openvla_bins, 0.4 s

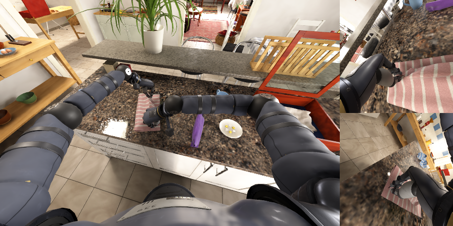R -89 63 603, -1 40 92, -100 2 -2, 0, tips 15 37 125, 25 49 125, 7 50 127, -10 43 56, -22 42 51. L -127 -114 739, 1 61 79, -85 42 -31, 0, tips 14 -36 125, 23 -47 125, 7 -49 126, -10 -43 56, -22 -42 51. Base. Head -6 52. Camera 547, 0 -62 -78

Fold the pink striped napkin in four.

133 131 132 123 127 127 0 128 128 128 128 128 128 128 128 128 128 128 128 128 128 128 135 128 129 128 127 129 0 128 128 128 128 128 128 128 128 128 128 128 128 128 128 128 128 128 128 128 128
